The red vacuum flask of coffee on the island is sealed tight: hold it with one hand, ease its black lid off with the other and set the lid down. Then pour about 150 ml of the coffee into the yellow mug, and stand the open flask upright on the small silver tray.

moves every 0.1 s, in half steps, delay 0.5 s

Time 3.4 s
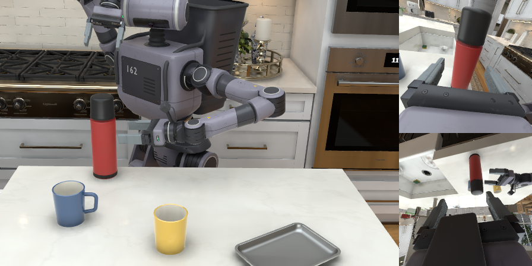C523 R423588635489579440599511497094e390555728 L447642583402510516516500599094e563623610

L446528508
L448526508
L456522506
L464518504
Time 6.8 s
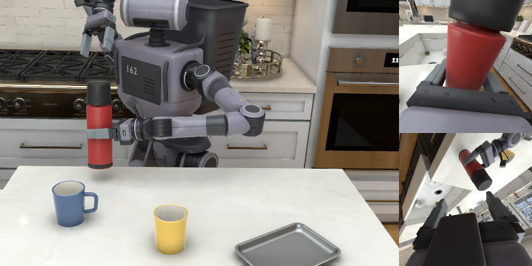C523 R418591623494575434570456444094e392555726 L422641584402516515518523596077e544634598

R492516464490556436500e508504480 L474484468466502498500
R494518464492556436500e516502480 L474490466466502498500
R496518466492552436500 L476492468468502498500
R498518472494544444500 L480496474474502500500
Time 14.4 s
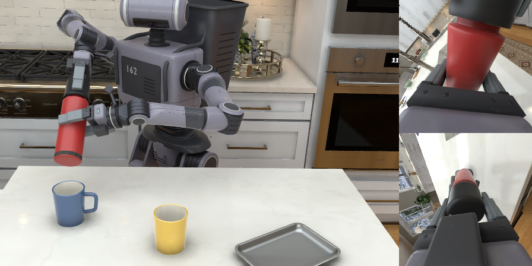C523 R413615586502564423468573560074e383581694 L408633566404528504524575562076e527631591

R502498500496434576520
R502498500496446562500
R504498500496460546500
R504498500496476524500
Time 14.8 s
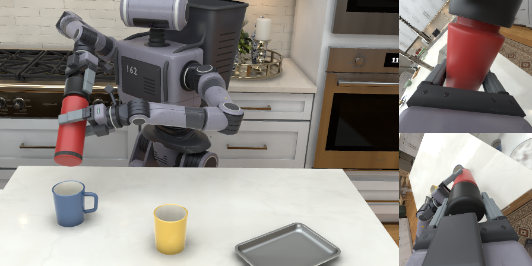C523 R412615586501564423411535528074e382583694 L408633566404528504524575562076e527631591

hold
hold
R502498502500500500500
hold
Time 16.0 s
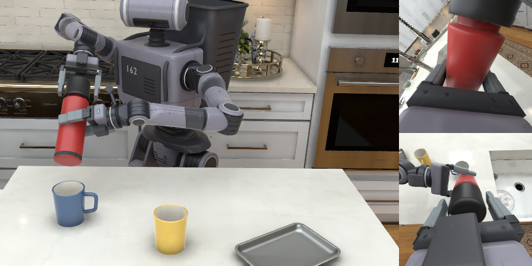C523 R413615586502563422402487487094e381584694 L408634567404527505524574563076e527632591

R498496500492514494500 L502518536534492506500e514500504
R500498500492514494500 L500516536534494506500e514498504
R500498500492514494500 L500512536534494506500
R498498498492512496500 L498510538536492504500
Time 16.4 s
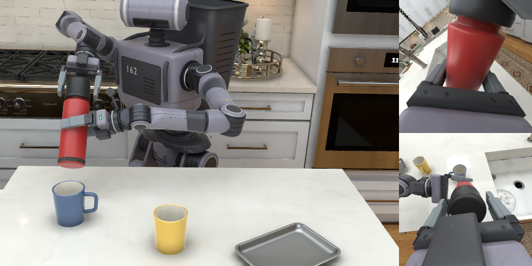C523 R412614585497559419401491496094e383581695 L408638571403524506519560577076e530633592

R498498500494510496500 L498508540536492504500
R498498500494510496500 L498504540534492506500
R498498500496510496500 L498502538534494506500
R500498500498506498500 L496500536530494504500
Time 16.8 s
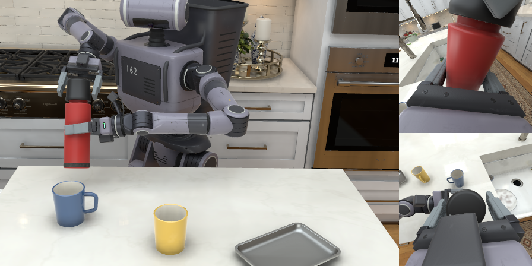C523 R412614585491554416400495508094e385579695 L408642579402518506512538592076e533634593

R500498500498504498500 L496498526522494504500
L498496518514496502500
hold
hold
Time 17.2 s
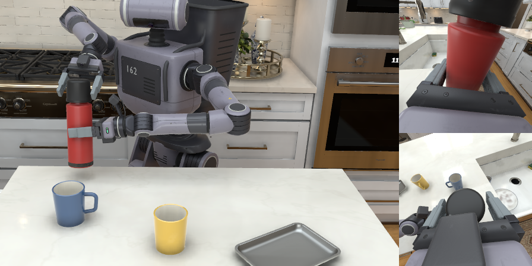C523 R411614584486551415401499515094e386578695 L408644587401513504506513599076e534632593

hold
R500498502500500500460 L500498500502500502500
R500498502500500500460
R500500500500500500460
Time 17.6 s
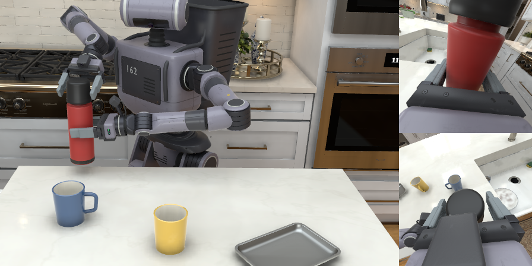C523 R411613584485550415401500517094e387578695 L407644591401512502502501600076e534628592

R500500500500500500460
R500500502500500500490
R500500502498500500490
R502500500498498500490 L500494504498502500500
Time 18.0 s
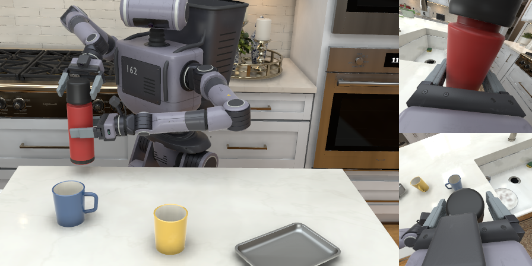C523 R411613584485550415401500517082e387578695 L407644591401511502502500600076e534629592

R502500500500494500500 L500494504500508500500
R504500500500486500500 L500494506500516500500
R506500500500478500500 L500496506498522500500
R508500500500472500500 L500496508498528502500
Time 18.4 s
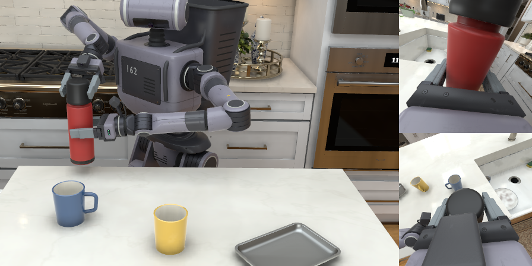C523 R411613584485550415401500517077e387578695 L407644591401511502502500600076e534629592

R510498500500468500500 L502494508498530502500
R510496500500468500500 L502494510498530502500
R508494500498468500500 L502494510498530502500
R506494500498474500500 L502496510498526502500
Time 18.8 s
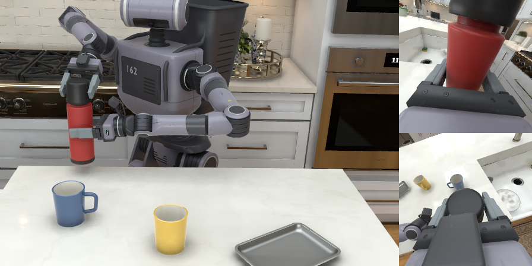C523 R412613584493550414400500508077e383579696 L407644592402512513513499599076e533637594

R502494500498482498500 L500496506498518500500
R500492500498490500500 L500494506498510502500
R500488500 L500494504498504502500
R500488500
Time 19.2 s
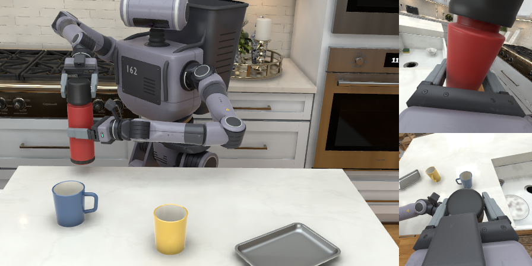C523 R414613585513550415401500484077e376585697 L408644593407511534535500594076e529645594

hold
hold
hold
R500492498
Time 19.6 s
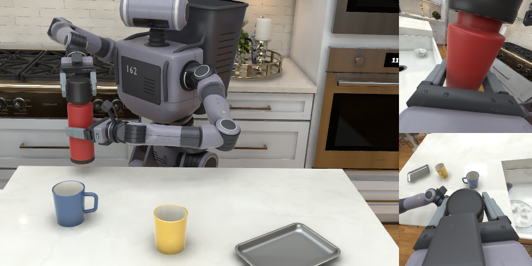C523 R414612585521550416403500475077e373589697 L408644594410511543543499590076e526646594

R500486498
R500474500
R498464500
R498454500
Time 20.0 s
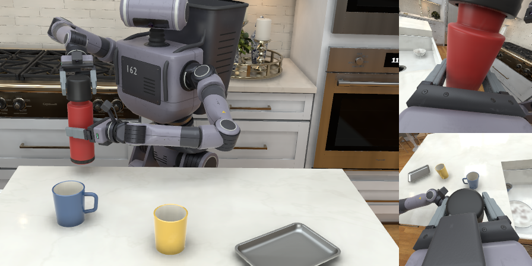C523 R414611585521550416403500475077e373588697 L408644594410511543543500590076e525646594

R500450500
R500450500 L504496496498498500500
R502456502 L508496490498496498500
R502464506 L516496478498492494500
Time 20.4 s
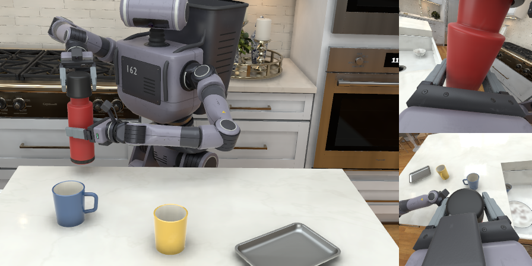C523 R414606585521550416403500476077e374587697 L408644594410511543543500590076e526646594

R502472510 L522494470498488492500
R500484518 L532494458498484488500
R502500522e490486520 L538496450498482484500
R504516518 L548496438496476482500
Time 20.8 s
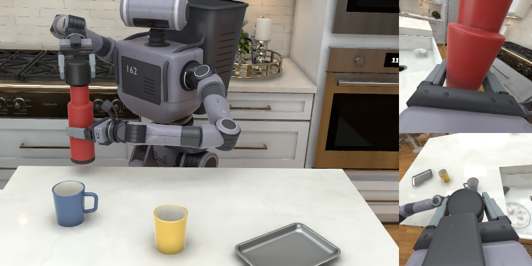C523 R414596585521550416403500476077e377585696 L409644593410512541542500591076e526645594

R508526510 L554496430494474480500
R512536502 L560498426494472478500
R512542498 L564500424496470478500
R516558496 L566500428496470478500
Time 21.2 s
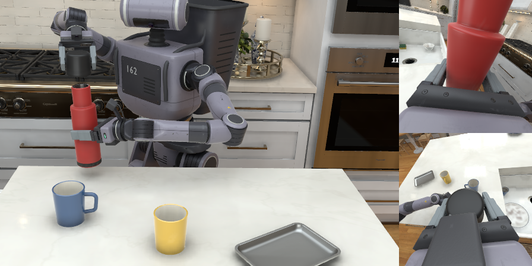C523 R414593588521550416403500476077e376582699 L415644584407522531531498595076e533640594

R522572494 L568502430494472478500
R528586490 L570504432494472478500
R530596488502498500500 L572504432494470478500
R530600490e516518474 L576506434494470476500
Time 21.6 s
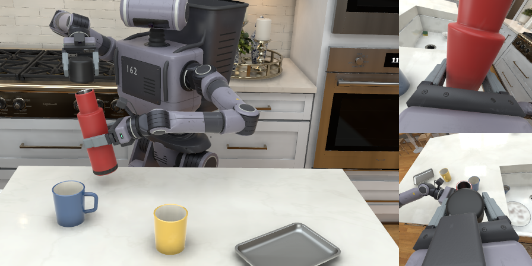C523 R416600589521550416403500476077e375583700 L428644568408538510510499599076e542631596

R528600490 L576506436494470476500
R528600490 L580506440494470478500
R528600490 L582508442496472478500
R524600488 L584510444496472476500
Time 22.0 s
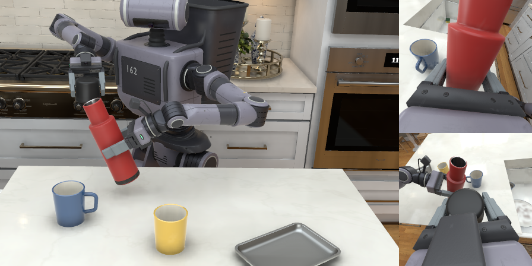C523 R422618586521550416403500475077e376587696 L443646553416553489489503599076e549627599

R518600488 L584510446494472476500
R514592488 L586510448494470476500
R508580488 L586510452494470476500
R504564490 L590512456494470476500
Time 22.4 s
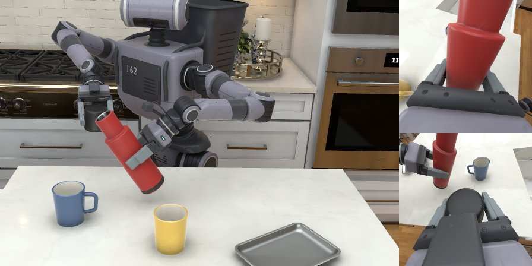C523 R428640583521550416403500475077e379595689 L460648539431566469468511594076e553624602

R502550492 L592512458494472476500
R502534494 L592512460494472476500
R502526498 L592512462494470476500
R500516500 L590512466496472478500
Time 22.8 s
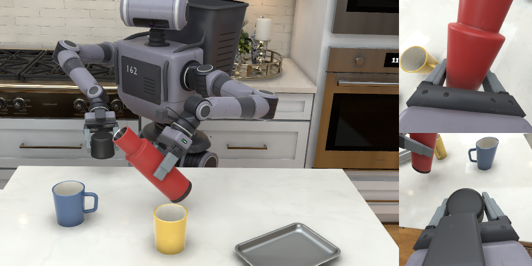C523 R431660580521550416403500475077e380611683 L478651528452575453451522584076e555623603

R498508500 L584512472496474480500
R500502500 L574510476496478482500
R500500500 L562506482496482484500
L550502486496484486500
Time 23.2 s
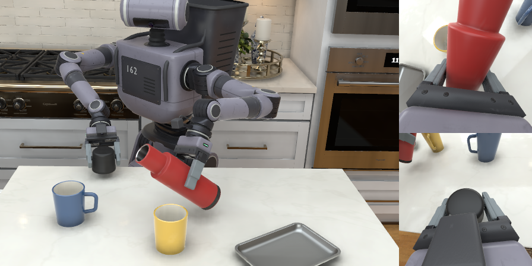C523 R431669579521550416403500475077e381619681 L498654518478578442439535571076e557623605

L538502490498488490500
L524500494500492492500
L514498496
L506496500498498498500
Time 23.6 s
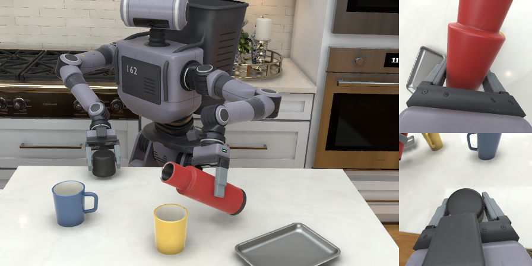C523 R431671578521550416403500475077e382620681 L515657512498578438433545559076e558623605

hold
L500494502500500498500
L498494502
hold
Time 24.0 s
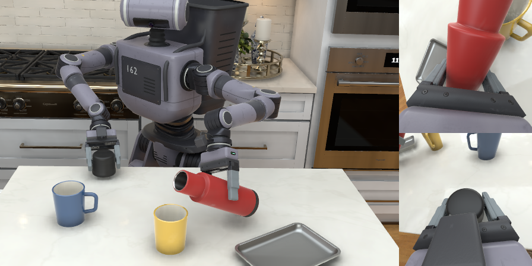C523 R431671578521550416403500475077e382620681 L521658510507578437432549554076e557623605

hold
hold
hold
L500494504
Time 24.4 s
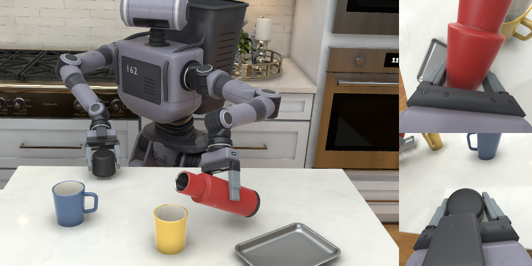C523 R431671578521550416403500475077e382620681 L521658510507577437432550554076e557623605

hold
hold
hold
R500502502
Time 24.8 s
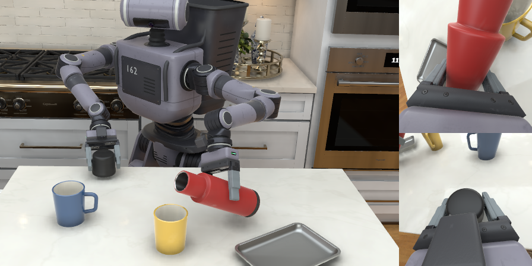C523 R431671578521550416403500475077e382620681 L521658510507577437432550554076e558623605

R500504502
R500506502
R500508500
R500508500
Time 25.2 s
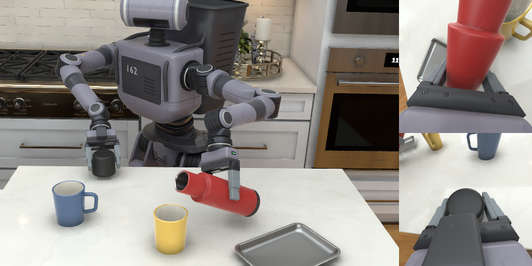C523 R431671578521550416403500475077e382620681 L521658511507577437432550554076e558623605

R500508502
R500508502
R500508502
R500510502
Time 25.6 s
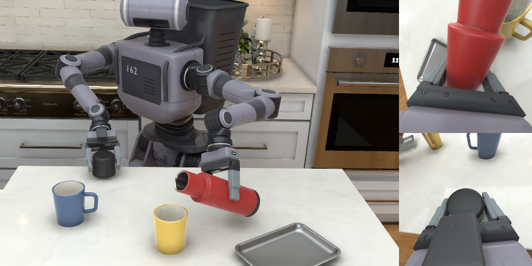C523 R431672578521550416403500476077e382621681 L521658511507577437432550554076e558623605

R500498502
hold
R500498500
hold
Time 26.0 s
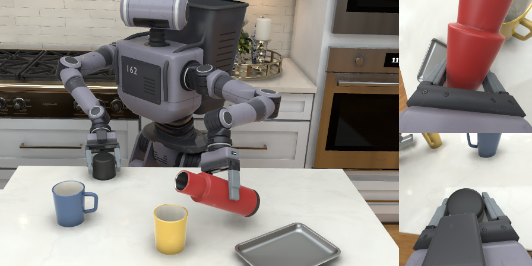C523 R431673578521550416403500475077e382623681 L521658511507577437432550554076e558623605

hold
hold
R500498502498498500517
hold
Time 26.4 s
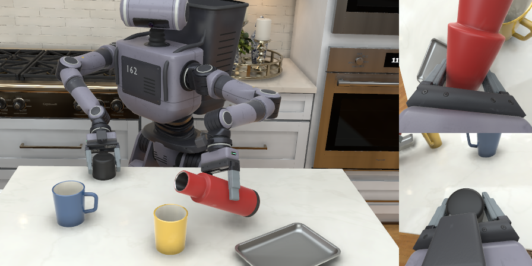C523 R431673578521550416403500475077e382622681 L521658511507577437432550554076e558623605

R500500500500500498500
R500500500
hold
hold
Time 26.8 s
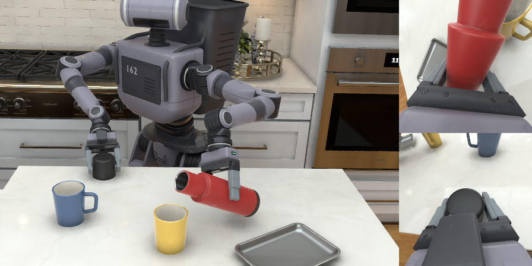C523 R431673578522550416403499475077e382622681 L521658511507577437432550554076e558623605

R498498504
R498494508
R496488518
R492482530
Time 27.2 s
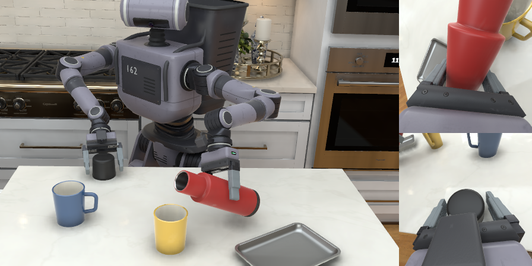C523 R431673578522550416403500475094e381622681 L521658511507577437432550554076e558623605

R488476540
R486470550
R486466558
R482462564
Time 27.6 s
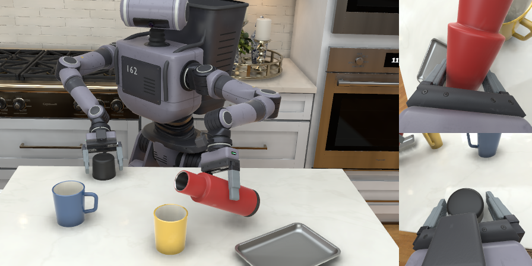C523 R431672580522550416403500475094e380622682 L521658511507577437432550554076e558623605

R482460568
R480458572
R482458572
R482460568
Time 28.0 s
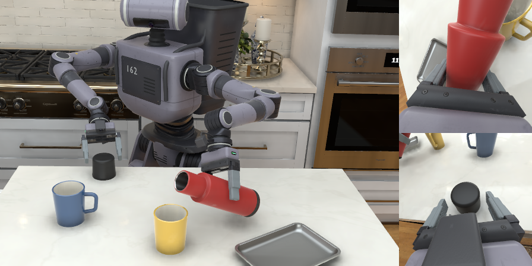C523 R428666590522550416403500475094e371618689 L521658511507577437432550554076e558623605

R486468556
R490478538
R494488520
hold
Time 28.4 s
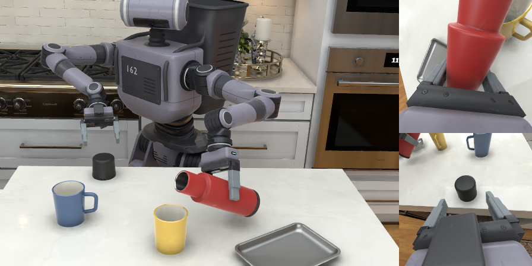C523 R424657605522549416403500475094e361612699 L521658511507577437432550554076e558623605

hold
hold
R500500502
hold
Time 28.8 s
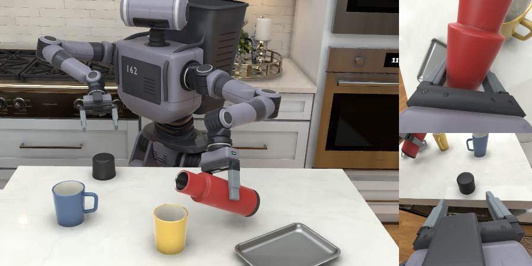C523 R422652614522549416403500475094e357608706 L521658511507577437432550554076e558623605

L502498504504500494500
L504500506508500488500
L504494508510500484500
L508488510514498478500
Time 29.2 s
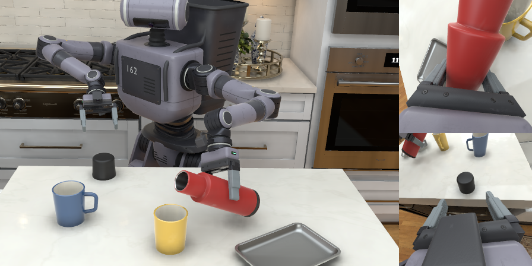C523 R422652614522550416403500475094e357608706 L521658511507577437432550554076e558623605

L506482510516498476500
L504480508516498476500
L502482506512500480500
L502484506510500484500
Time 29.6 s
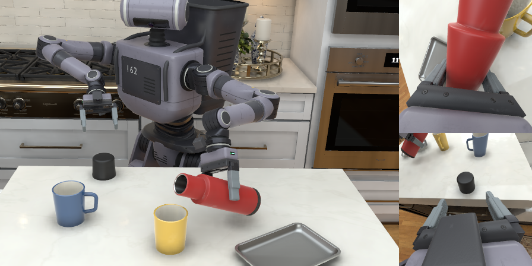C523 R422652614522550416403500475094e356608706 L522659511513580441436552556076e556623603

L502486504508500488500
L500490502506500492500
L500492502502500494500
L500492504502500496500
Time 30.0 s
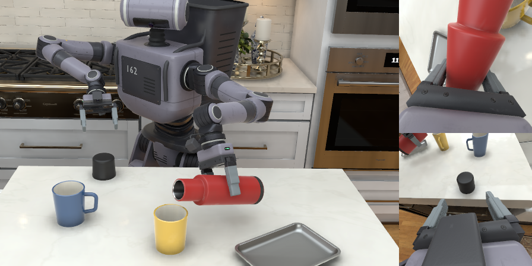C523 R422652614522550416403500475094e356608706 L523655513527583450444555562076e549624599

L500492502502500496500
L500492502502500496500
L500492502502500496500
hold
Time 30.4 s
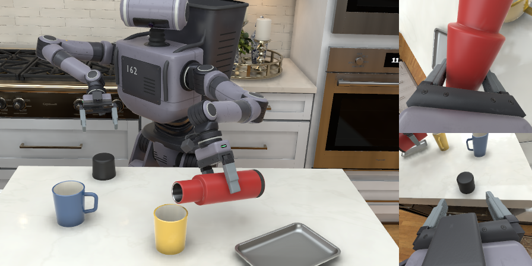C523 R422652614522550416403500475094e356608706 L523654513532583454447556564076e546624597

L498492502500500498500
L500492502500500498500
L500494502502500496500
L500494502
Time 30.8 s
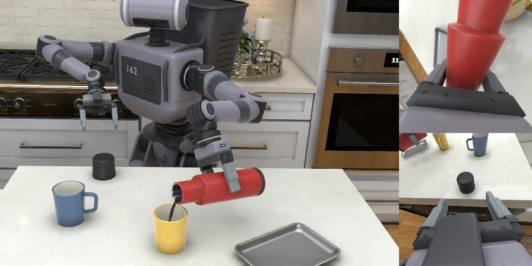C523 R422652614522550416403500475094e356608706 L524653513534583455449556565076e544623596

hold
L500494502500500498500
hold
L498494502502500498500
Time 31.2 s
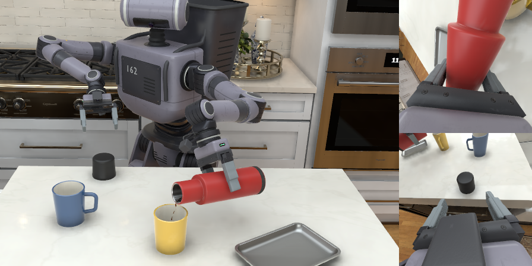C523 R422652614522550416403500475094e356608706 L524653513536582456450557565076e544623596

hold
hold
hold
hold
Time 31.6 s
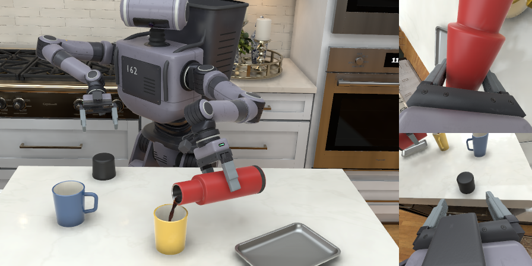C523 R422652614522550416403500475094e356608706 L524653513537582456450557566076e543623596

hold
hold
L500494502
hold
